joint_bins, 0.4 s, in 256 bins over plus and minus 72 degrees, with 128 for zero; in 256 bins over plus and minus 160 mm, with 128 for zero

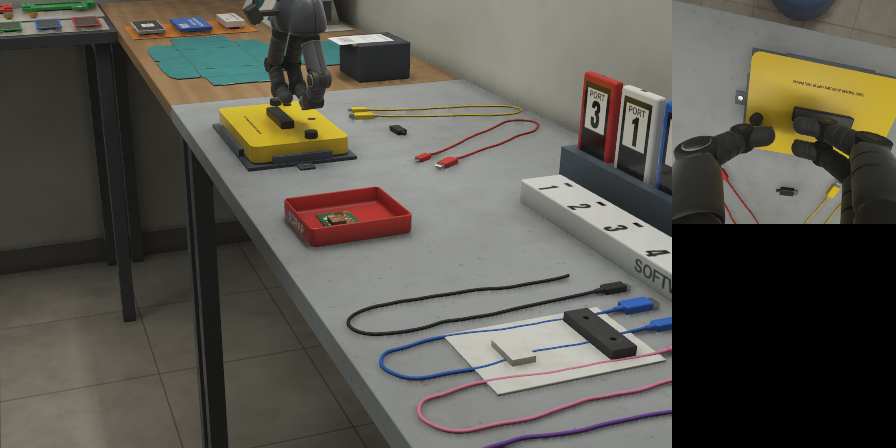R joints -11 127 5 121 -63 27 80, 561 -551 923, -1 0 -100, 61 79 -1, 19, tips 0 -22 159, 15 20 160, -15 20 160. Torso joints 500. Base. Camera -636 -1196 1278, 83 41 -37, 44 -90 -1

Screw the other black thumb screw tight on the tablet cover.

123 135 129 127 138 130 54 32 128 128 128 128 128 128 128 128 128 128 128 128 128
